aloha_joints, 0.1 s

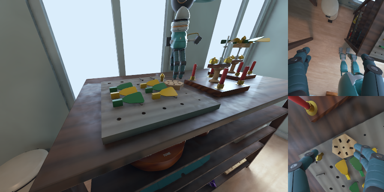R joints 105 100 -88 113 92 -77 -105, 454 -417 89, 7 -12 -99, -79 61 -13, 92, tips 0 -55 146, 12 54 147, -12 54 147. L joints 114 74 -53 98 -72 115 -33, 473 243 299, 0 0 -100, 0 -100 0, 126, tips 0 75 145, 12 -74 147, -12 -74 147. Torso joints 408. Base. Head -35 25. Camera 175 -53 169, 74 -52 -42, -57 -82 0
[1.988, 1.287, -0.921, 1.712, -1.248, 2.008, -0.577, 1.00, 0.000, 0.075, 0.145, 0.012, -0.074, 0.147, -0.012, -0.074, 0.147, 1.833, 1.745, -1.533, 1.976, 1.601, -1.349, -1.834, 0.73, 0.000, -0.055, 0.146, 0.012, 0.054, 0.147, -0.012, 0.054, 0.147, 0.408, 0.000, 0.000, 0.000, -0.611, 0.437]

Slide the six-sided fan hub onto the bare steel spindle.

[1.988, 1.287, -0.921, 1.712, -1.248, 2.008, -0.577, 1.00, 0.000, 0.075, 0.145, 0.012, -0.074, 0.147, -0.012, -0.074, 0.147, 1.804, 1.742, -1.533, 1.911, 1.743, -1.322, -1.856, 0.73, 0.000, -0.055, 0.146, 0.012, 0.054, 0.147, -0.012, 0.055, 0.147, 0.408, 0.000, 0.000, 0.000, -0.609, 0.437]
